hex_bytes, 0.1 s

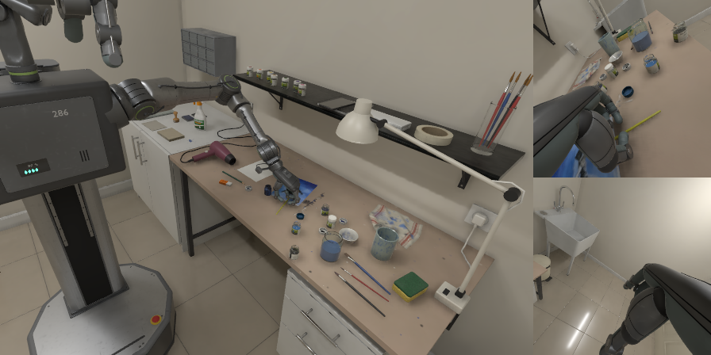R -173 51 329, 0 100 0, 65 0 -76, 80, tips 18 -13 147, 19 119 149, 7 52 88, -12 48 79, -25 47 71. L 132 787 1065, 0 100 0, -89 0 46, 8, tips 21 -37 128, 21 -75 130, 8 -52 88, -11 -48 78, -25 -46 71. Camera 795, 3 53 85, 100 -6 0

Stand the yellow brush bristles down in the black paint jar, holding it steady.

8008008008008008004A88008008008008008008008008008008008008008008007FE7F681D800800800EDD800800800800800800800800800800800800800800800
